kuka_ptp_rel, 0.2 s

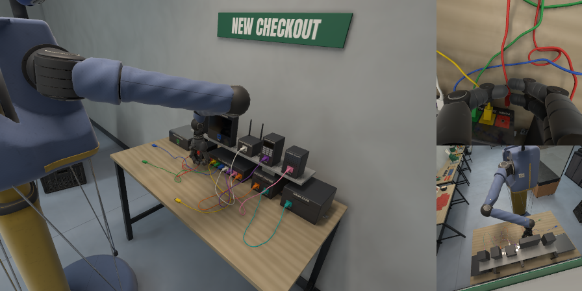R joints 81 34 -107 101 -71 -16 62, 723 -181 40, 6 -7 -100, -7 100 -7, 0, tips 0 -13 159, 15 6 160, -15 11 160. Torso joints 834. Base. Camera -145 -1050 787, 68 58 -45, 67 -74 6

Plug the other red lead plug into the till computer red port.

PTP_REL {A1 0.56, A2 -1.97, A3 -1.50, A4 -1.20, A5 -1.04, A6 -1.38, A7 6.71}
SET_thumb({thumb_x 0.0, thumb_y 1.2, thumb_z -1.0})
SET_index({index_x 0.0, index_y -1.9, index_z -0.4})
SET_middle({middle_x 0.0, middle_y -1.2, middle_z -0.2})
SET_torso({t1 2.0})
